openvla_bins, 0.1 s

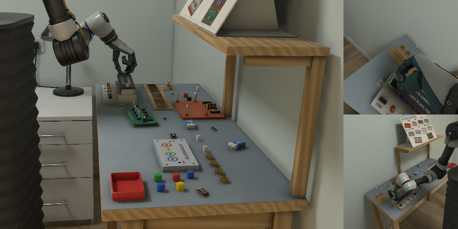R -195 -175 1804, -5 95 31, 93 -7 37, 14, tips 8 32 123, 24 60 124, 6 62 125, -10 40 60, -21 40 54. Base. Camera 474, 4 -95 -31

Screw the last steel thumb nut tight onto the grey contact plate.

129 128 129 127 142 132 1 129 128 128 128 128 128 128 128 128 128 129 127 128 129 126 128 128 128
